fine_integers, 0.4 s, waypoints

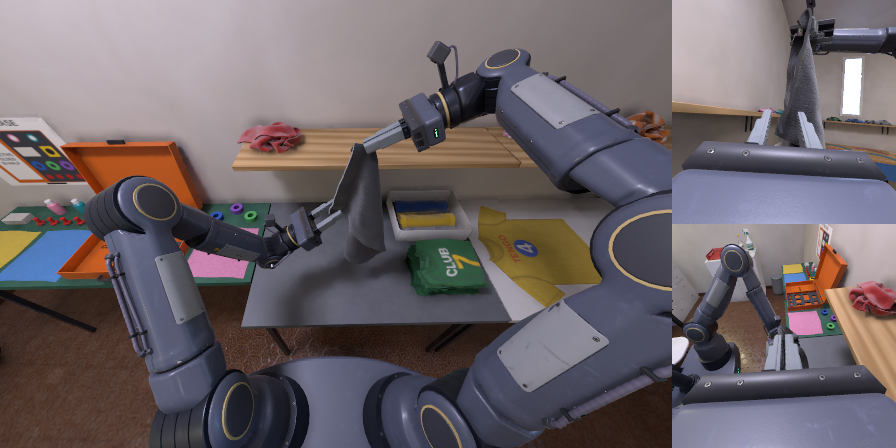R 458 -67 553, -1 88 -47, 100 1 0, 4. L 472 2 364, 29 -83 47, -94 -33 0, 36. Base. Head 0 48. Camera 52 0 774, 67 0 -74, 0 -100 0
45847,-6656,55288,-15492,-15663,-9270,370,47217,199,36417,10173,-7214,16905,3576,0,0,0,19,8368

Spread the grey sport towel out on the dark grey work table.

45834,-6644,55301,-15471,-15680,-9258,0,47249,-2,36531,10170,-7217,16912,3575,5,1,-1,45,8361
